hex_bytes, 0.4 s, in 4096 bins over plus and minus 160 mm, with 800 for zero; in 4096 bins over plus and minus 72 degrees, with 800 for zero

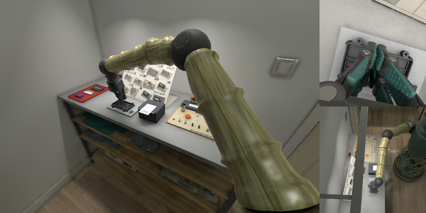R -244 436 753, 13 96 23, 87 -1 -49, 3. Base. Camera 490, 0 55 83, 100 0 0

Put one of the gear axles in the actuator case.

7ED804826800800800FFF800800800
